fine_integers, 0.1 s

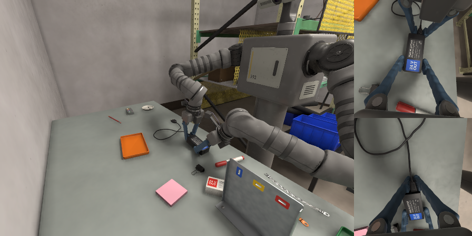R 431 -92 19, 2 -15 -99, -98 -18 1, 4. L 420 12 27, 12 -65 -75, -98 -18 0, 49. Camera 779 534 450, -37 -83 -41, -91 41 -1
43082,-9219,1940,23334,-19375,1754,447,41979,1218,2709,19817,-16517,7486,4869

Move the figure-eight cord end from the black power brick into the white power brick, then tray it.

43238,-9960,2042,23345,-19374,1773,0,41979,1214,2638,19789,-16513,7522,3888
